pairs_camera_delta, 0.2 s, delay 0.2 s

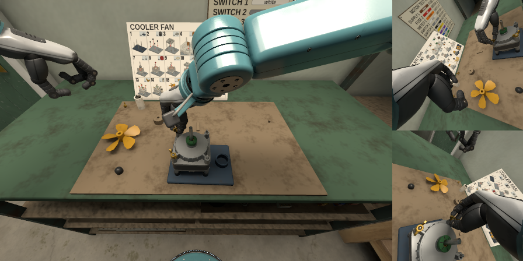R -48 -9 371, 0 67 74, -65 -56 51, 7, tips 15 36 124, 24 58 126, 7 58 125. L -284 -91 346, 0 67 74, -71 52 -47, 13, tips 17 -27 106, 17 -67 107, 6 -43 75. Base. Head 0 48. Camera 399, 0 -67 -74

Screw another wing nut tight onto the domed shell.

R: position x=+0 y=-1 z=+0 rotation rx=+0.5 ry=+35.3 rz=+38.6 grip=-2 thumb thumb_x=+0 thumb_y=+0 thumb_z=+0 index index_x=+0 index_y=-1 index_z=+0 middle middle_x=+0 middle_y=-2 middle_z=-1 | L: position x=+0 y=+0 z=+0 grip=+1 thumb thumb_x=+0 thumb_y=+0 thumb_z=+0 index index_x=+0 index_y=+0 index_z=+0 middle middle_x=+0 middle_y=+0 middle_z=+0 | base forward=+0 left=+0 turn_left=+0.0
